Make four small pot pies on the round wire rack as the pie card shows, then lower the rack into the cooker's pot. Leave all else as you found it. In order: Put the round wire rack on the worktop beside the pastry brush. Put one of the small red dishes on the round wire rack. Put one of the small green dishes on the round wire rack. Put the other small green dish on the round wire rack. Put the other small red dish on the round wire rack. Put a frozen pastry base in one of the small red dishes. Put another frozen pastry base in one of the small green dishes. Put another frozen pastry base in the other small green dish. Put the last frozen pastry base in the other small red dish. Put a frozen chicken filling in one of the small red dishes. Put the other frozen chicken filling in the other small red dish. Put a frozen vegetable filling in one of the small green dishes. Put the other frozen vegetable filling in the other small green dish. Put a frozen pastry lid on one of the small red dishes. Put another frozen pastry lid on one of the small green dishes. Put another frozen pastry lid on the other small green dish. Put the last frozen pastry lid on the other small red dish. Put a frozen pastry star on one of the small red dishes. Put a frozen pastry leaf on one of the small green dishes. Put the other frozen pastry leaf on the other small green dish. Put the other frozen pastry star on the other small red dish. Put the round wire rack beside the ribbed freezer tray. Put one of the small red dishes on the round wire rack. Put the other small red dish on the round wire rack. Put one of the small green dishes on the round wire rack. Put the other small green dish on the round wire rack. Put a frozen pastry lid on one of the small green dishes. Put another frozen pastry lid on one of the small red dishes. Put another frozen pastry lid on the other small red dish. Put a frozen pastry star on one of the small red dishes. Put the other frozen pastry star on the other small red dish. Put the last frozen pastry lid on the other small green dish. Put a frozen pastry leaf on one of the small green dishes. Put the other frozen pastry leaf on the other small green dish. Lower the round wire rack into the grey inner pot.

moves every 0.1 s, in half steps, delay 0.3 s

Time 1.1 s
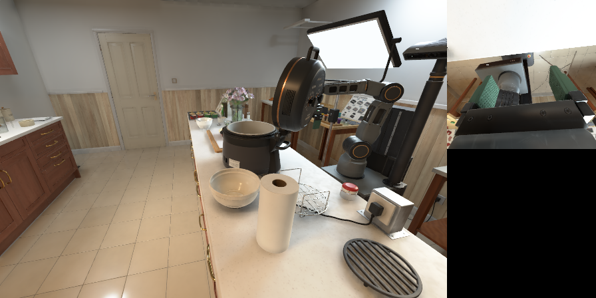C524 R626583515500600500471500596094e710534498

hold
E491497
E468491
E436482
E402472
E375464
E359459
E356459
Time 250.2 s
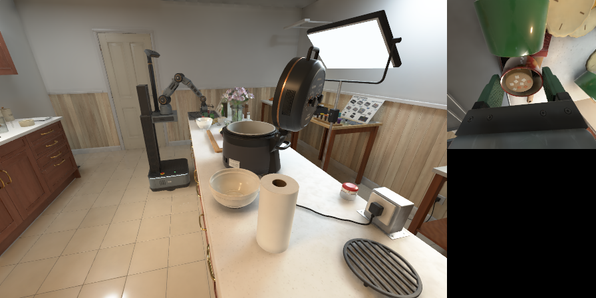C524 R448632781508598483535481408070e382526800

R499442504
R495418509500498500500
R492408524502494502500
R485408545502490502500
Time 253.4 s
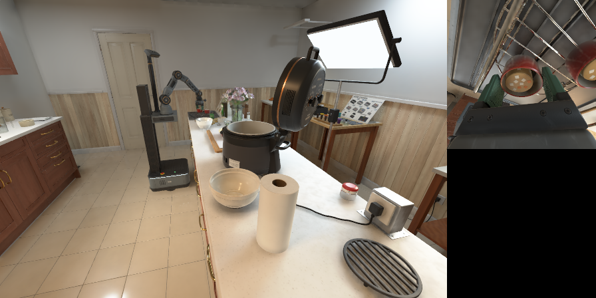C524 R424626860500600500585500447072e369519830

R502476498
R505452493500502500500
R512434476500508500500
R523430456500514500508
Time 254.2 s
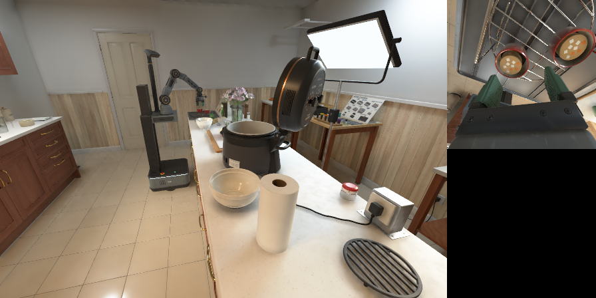C524 R428611852500600500580500439080e363515823

R552492410498528500500
R554496408498528500500
R554500408498530500500
R554502408500530500500
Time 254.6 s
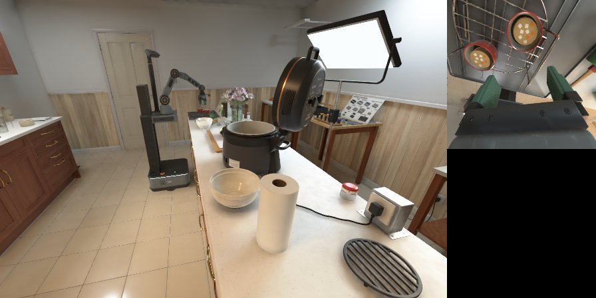C524 R439607833500600500566500425086e367515816

R552506409500528500500
R552508409500528500500
R552514409498528498500
R552518410498528498500
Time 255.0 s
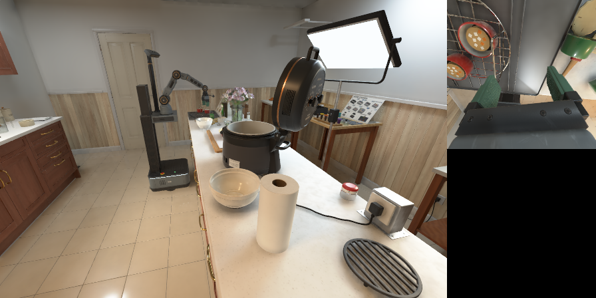C524 R450607813499600501548501412086e374520810

R549526417500528498500
R545536426500524500500
R532544446500516500500
R519542469498510498500
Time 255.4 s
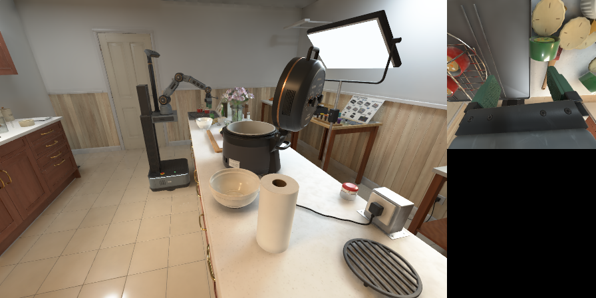C524 R461611794500600500529500404086e384527803

R508526489
R502510498
R500502500500500500500
hold
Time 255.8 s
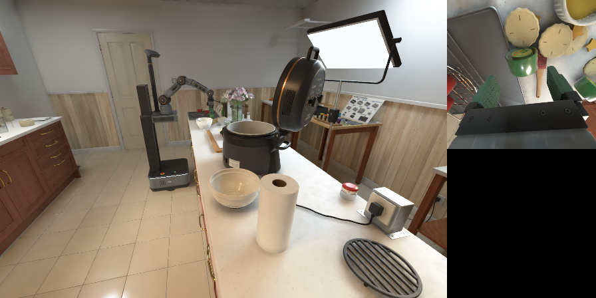C524 R466619786500600500520500402086e389533799

hold
R502514500
R502530500
R502546500500502500500
R500552500
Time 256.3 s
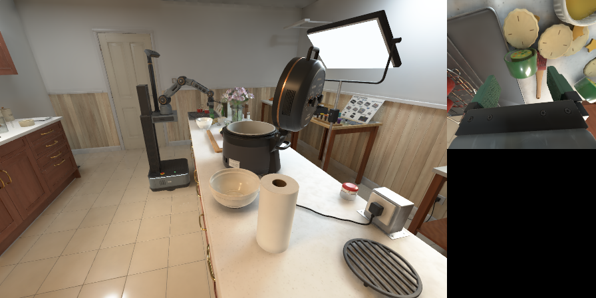C524 R466620786500600500520500402086e390534799

R500548500
R500540500
R500528500
R500518500
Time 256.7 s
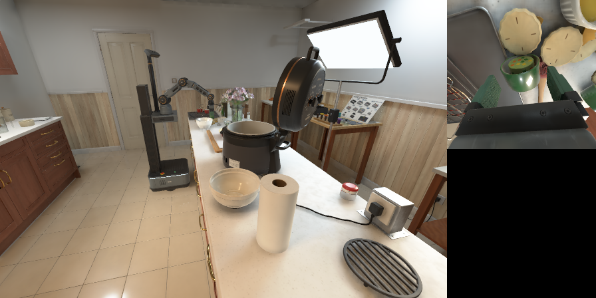C524 R466630786500600500519500402086e393538798

hold
hold
R500500500500500500478
hold
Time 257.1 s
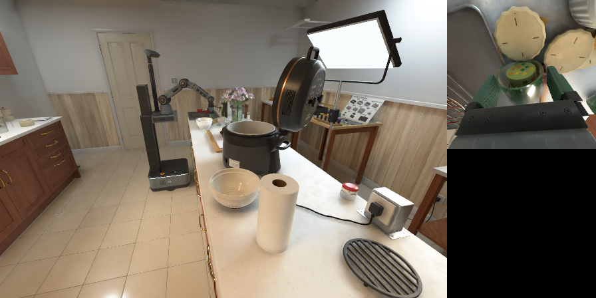C524 R466634786500600500519500402086e394540798

R500500500
hold
hold
hold
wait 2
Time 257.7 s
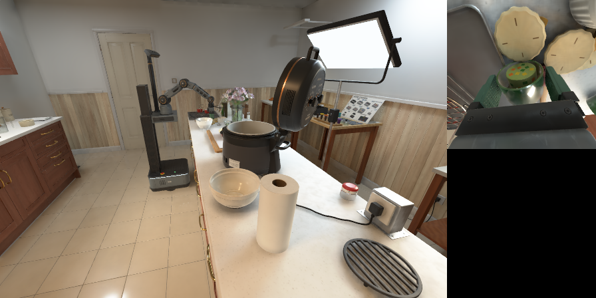C524 R466634786500600500519500402072e394540798

R500498500502500498492
R498492500504500485500
R496484501506500473500
R492480503507500468500
R488482504507500468500
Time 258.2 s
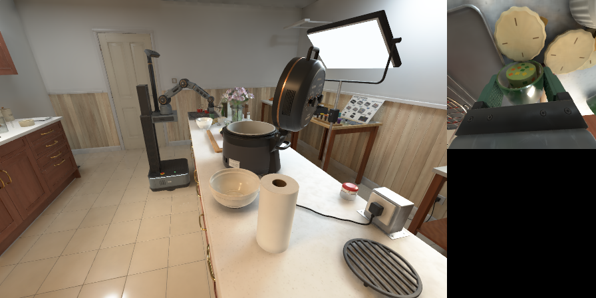C524 R466634786501600501519500402071e393538798

R486484504507500466500
R483484505505502469500
R468484505503512479500
R457486507503524491500
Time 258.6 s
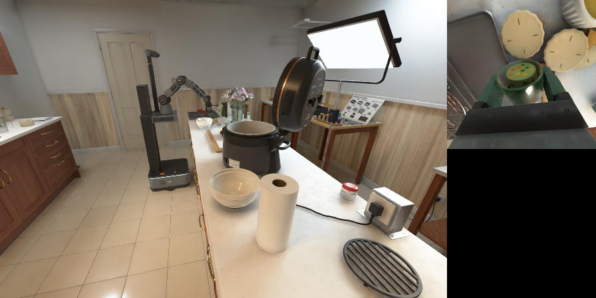C524 R464631787524597505519500402071e385529797

R453488510502530498500
R459492509500532500500
R463496508500534500500
R467498507500534502500
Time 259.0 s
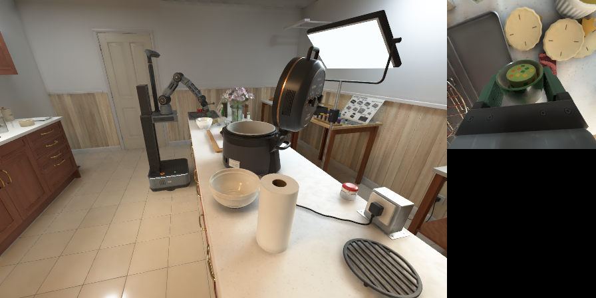C524 R457628788538593503508500400071e377522799

R468496505500534502500
R470496505500534500500
R470498505498534500500
R470500505498534500500
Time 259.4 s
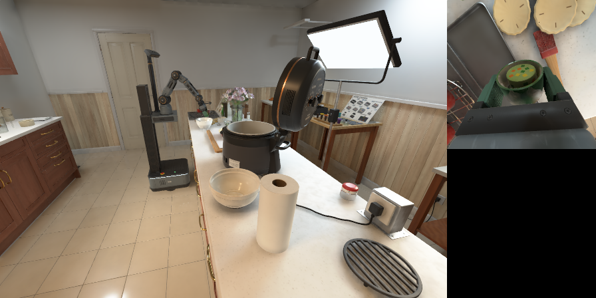C524 R449627790537593494484500401071e372518802

R470500505500534500500
R470498505500534500500
R472498504500534500500
R473500506500534500500
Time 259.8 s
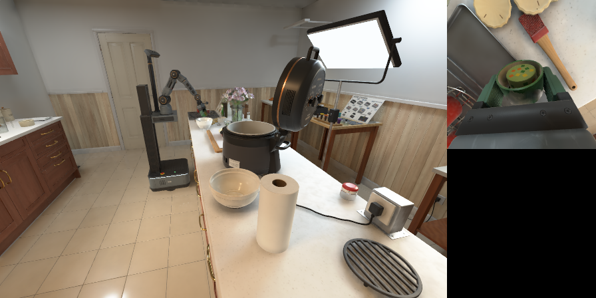C524 R443627791534593485460500408071e369516805

R471500507500534500500
R471500507500534500500
R470500505500534500500
R470500505502534500500
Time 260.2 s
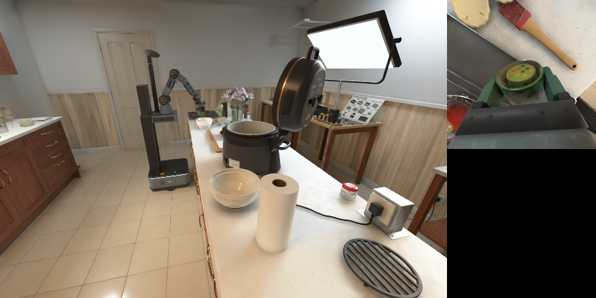C524 R437627792529593477439500421071e367515807

R469500507502534500500
R467502507500534500500
R465502508500534500500
R463502508500534500500
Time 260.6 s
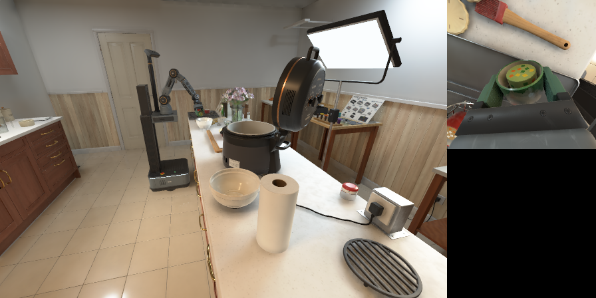C524 R431627794523593471421500438071e365514808

R459504509500532500500
R457506509500530500500
R461510508500522500500
R469512507
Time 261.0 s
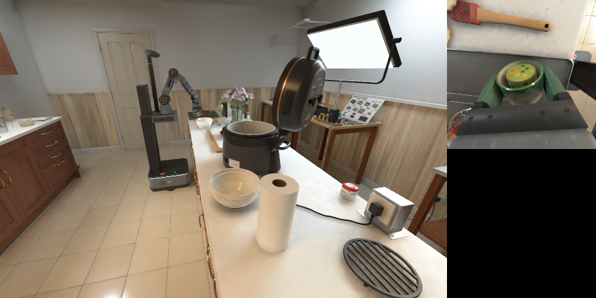C524 R423627795515593466408500460071e363513810

R483508505
R494502501500502500500
hold
hold
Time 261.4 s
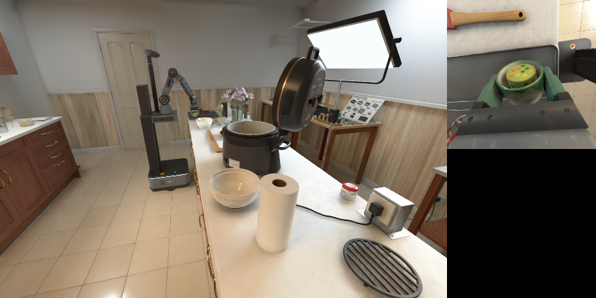C524 R415629797511593464404500471071e362513811

hold
hold
hold
R500500498
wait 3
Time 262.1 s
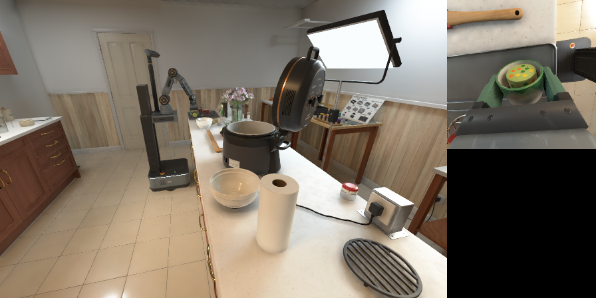C524 R415629797511593464404500472071e362513811

R498502502511500504500
R498506502521500507500
R500506502526498508500
R500508502526498508500
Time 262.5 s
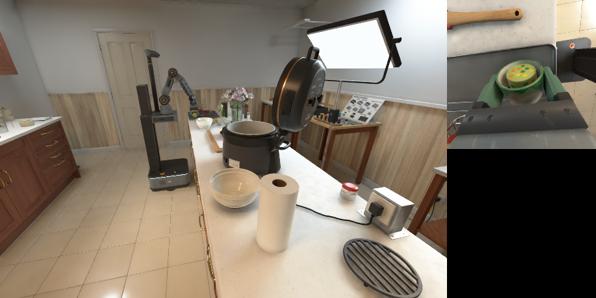C524 R415630797509594466404500472071e362513810

R500508502526500508500
R500508500528500508500
R500508502525500506500
R500508502523500506510
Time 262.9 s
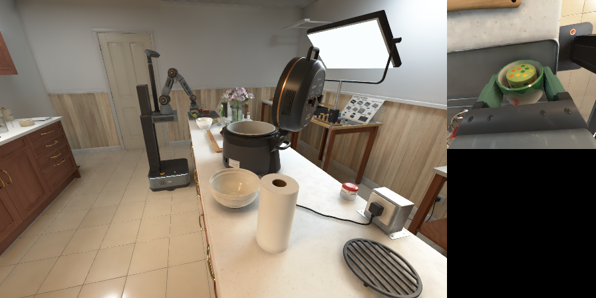C524 R415632797504599484404500472071e363513807

R500506502
hold
hold
hold
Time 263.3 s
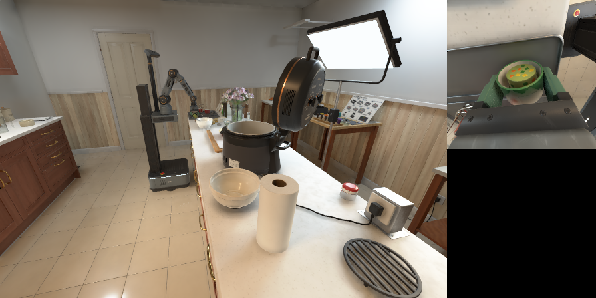C524 R415633797500600500404500472071e365514804

R500500500502500500500
hold
R498500500513500504500
R498500500526498510500
